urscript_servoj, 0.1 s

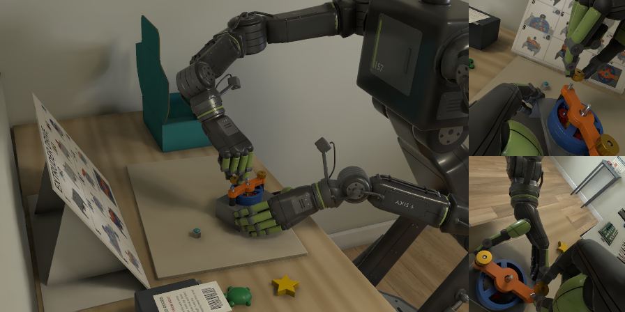R joints 80 11 -88 64 117 -73 -73, 478 42 930, -1 0 -100, -49 87 0, 6, tips 15 33 124, 15 62 125, 7 45 63, -10 42 56, -22 42 51. L joints -13 12 -23 120 -4 -38 79, 423 49 848, 41 -74 -54, -88 -48 -1, 96, tips 16 15 121, 22 -111 120, 5 -111 124, -11 -103 122, -28 -104 103. Torso joints 444. Base. Camera 826 994 1529, -30 -83 -48, -95 32 5
servoj([1.4023, 0.1985, -1.5409, 1.1207, 2.0430, -1.2714, -1.2785]) # right
rq_move(240) # right
set_thumb([0.015, 0.033, 0.124]) # right
set_index([0.015, 0.062, 0.125]) # right
set_middle([0.007, 0.045, 0.063]) # right
set_ring([-0.010, 0.042, 0.056]) # right
set_little([-0.022, 0.042, 0.051]) # right
servoj([-0.2329, 0.2038, -0.3973, 2.0912, -0.0749, -0.6718, 1.3843]) # left
rq_move(0) # left
set_thumb([0.016, 0.015, 0.121]) # left
set_index([0.022, -0.111, 0.120]) # left
set_middle([0.005, -0.111, 0.124]) # left
set_ring([-0.011, -0.103, 0.122]) # left
set_little([-0.028, -0.104, 0.103]) # left
set_torso([0.444])
set_base([0.000, 0.000, 0.0000])

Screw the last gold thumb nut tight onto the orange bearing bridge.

servoj([1.3928, 0.1917, -1.5399, 1.0949, 2.0406, -1.2754, -1.2974]) # right
rq_move(255) # right
set_thumb([0.016, 0.041, 0.122]) # right
set_index([0.016, 0.053, 0.123]) # right
set_little([-0.021, 0.042, 0.051]) # right
servoj([-0.2317, 0.2052, -0.3959, 2.0909, -0.0695, -0.6748, 1.3866]) # left
set_thumb([0.014, 0.004, 0.123]) # left
set_index([0.019, -0.097, 0.125]) # left
set_middle([0.005, -0.099, 0.126]) # left
set_ring([-0.010, -0.102, 0.123]) # left
